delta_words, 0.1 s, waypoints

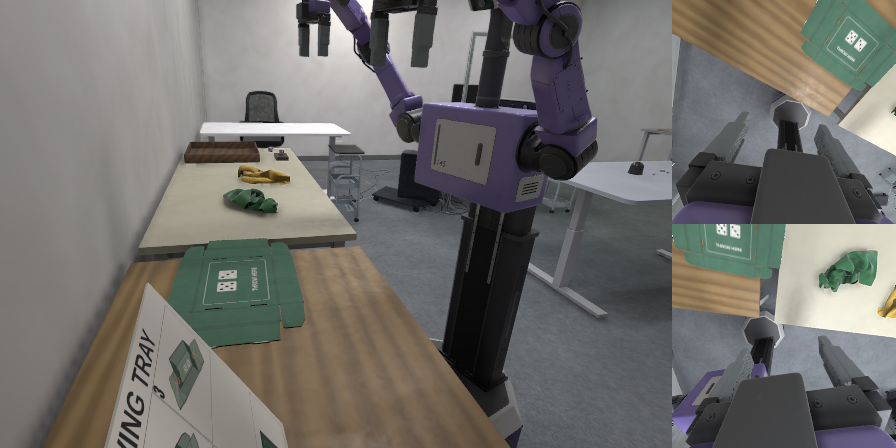R -65 -47 1186, 0 100 0, -54 0 84, 94. L 102 -22 707, 0 100 0, -54 0 84, 94. Base. Camera 495, 1 36 93, 100 -4 0

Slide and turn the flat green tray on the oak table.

B539499458
